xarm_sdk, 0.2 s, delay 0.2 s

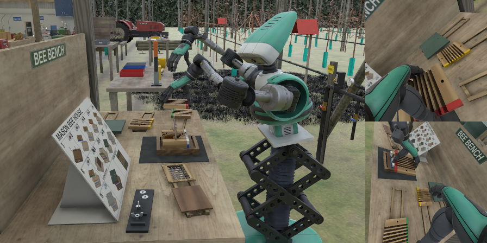R 476 -250 280, 0 0 -100, 64 77 0, 96, tips 15 -24 116, 21 118 117, 3 118 118, -13 119 114, -28 115 95. L 509 26 165, 3 -1 -100, -100 5 -3, 96, tips 14 13 122, 21 -108 122, 5 -109 124, -12 -109 120, -28 -101 104. Base. Camera 552 1513 547, -4 -95 -30, -100 4 0
right.set_servo_cartesian([475.9, -249.6, 279.9, -179.9, 0.0, 140.1])
right.set_gripper_position(850)
right.move_thumb(14.8, -24.2, 116.2)
right.move_index(21.0, 117.9, 116.5)
right.move_middle(3.4, 118.4, 118.3)
right.move_ring(-12.9, 119.2, 114.3)
right.move_little(-27.6, 114.6, 94.6)
left.set_servo_cartesian([509.3, 25.9, 165.0, -178.3, -0.8, -92.9])
left.set_gripper_position(850)
left.move_thumb(14.3, 13.0, 122.3)
left.move_index(20.5, -108.4, 122.5)
left.move_middle(4.7, -108.7, 123.7)
left.move_ring(-11.9, -109.3, 120.2)
left.move_little(-27.5, -101.4, 103.9)
base.move(0.0, 0.0, 0.0)

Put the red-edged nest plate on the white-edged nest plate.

right.set_servo_cartesian([476.1, -249.2, 280.2, -179.9, 0.0, 140.1])
right.move_thumb(14.4, -24.1, 116.4)
right.move_middle(3.5, 118.4, 118.2)
right.move_little(-27.8, 115.2, 94.4)
left.set_servo_cartesian([518.9, 130.3, 181.4, -178.4, -0.5, -89.7])
left.set_gripper_position(809)
left.move_thumb(12.5, 1.0, 124.6)
left.move_index(22.0, -99.4, 125.2)
left.move_middle(4.0, -103.1, 124.6)
left.move_ring(-12.4, -104.2, 121.6)
left.move_little(-27.8, -102.2, 103.3)
base.move(-0.1, 0.0, 0.0)
